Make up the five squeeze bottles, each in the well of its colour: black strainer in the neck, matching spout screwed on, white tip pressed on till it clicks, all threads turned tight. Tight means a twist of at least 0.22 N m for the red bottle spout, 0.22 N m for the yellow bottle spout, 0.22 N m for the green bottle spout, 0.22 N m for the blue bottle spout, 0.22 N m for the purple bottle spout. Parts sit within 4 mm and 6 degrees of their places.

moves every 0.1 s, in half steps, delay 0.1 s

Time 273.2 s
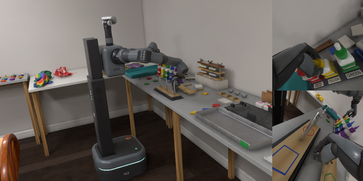C517 R563661759501600500467500594005t517536623i524555624m506560625r487540564e504577699 L554635888500600500412500452029t516477624i525432625m506433624r487459562e455600926

R504452524500496500500r500500497 Li499507498m500504499r500500497
R507442541t501507498m500495498r500500497 Lt501490498
R514440563498494501500r500500497 Lr500499497
R519442583498490501500i500497499
R521440598500488500500t500507498r500501497 Lr500499498
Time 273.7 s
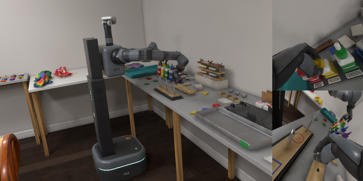C517 R566646772501600499462501592004t517537623i524554624m506560625r487540559e509577703 L554635888500600500412500452028t516478623i525432625m506433624r487459558e455600926

R521436604502488499500m500495498e554510549 Lt502489498r500499499
R522432606500490500500t500508498e559506560 Lr500499499
R523432608500490500500r500501499e561504570
R522432606502488499500 Lt501488498i499507498
R521432604502488499500t501509497m500494498r500501499
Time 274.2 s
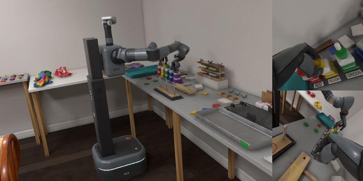C517 R572628801501600500452501588003t517537623i524554624m506560625r487542557e524579719 L554635888500600500412500452028t517478623i525432625m506433624r486457557e455600926

R521438598500490500500i500497499
R519446590500492500500
R516468578499492498500m500493497
R513486564501492497500
R509500546e513496545
